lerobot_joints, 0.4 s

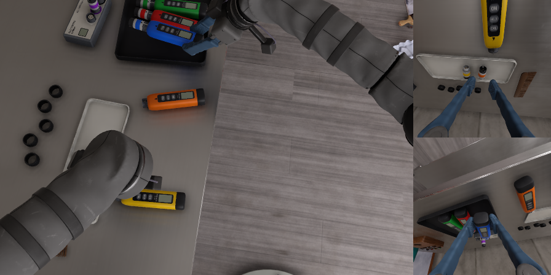R joints 74 8 -63 42 94 -72 -3, 793 -20 70, 37 44 -82, -76 65 0, 34. L joints 99 42 -113 106 -148 101 -94, 585 297 65, 32 38 -87, -76 65 0, 34. Camera 326 142 798, 31 -13 -94, -37 -93 1
{"right_j1.pos": 73.7, "right_j2.pos": 8.3, "right_j3.pos": -62.6, "right_j4.pos": 42.3, "right_j5.pos": 94.1, "right_j6.pos": -72.0, "right_j7.pos": -3.5, "right_grip.pos": 27, "left_j1.pos": 98.6, "left_j2.pos": 42.2, "left_j3.pos": -113.4, "left_j4.pos": 105.8, "left_j5.pos": -147.7, "left_j6.pos": 101.3, "left_j7.pos": -93.8, "left_grip.pos": 28}

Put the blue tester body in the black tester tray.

{"right_j1.pos": 72.8, "right_j2.pos": 6.1, "right_j3.pos": -62.0, "right_j4.pos": 37.3, "right_j5.pos": 93.5, "right_j6.pos": -69.5, "right_j7.pos": -7.9, "right_grip.pos": 0, "left_j1.pos": 96.3, "left_j2.pos": 41.8, "left_j3.pos": -113.7, "left_j4.pos": 104.3, "left_j5.pos": -148.7, "left_j6.pos": 99.1, "left_j7.pos": -93.0, "left_grip.pos": 25}
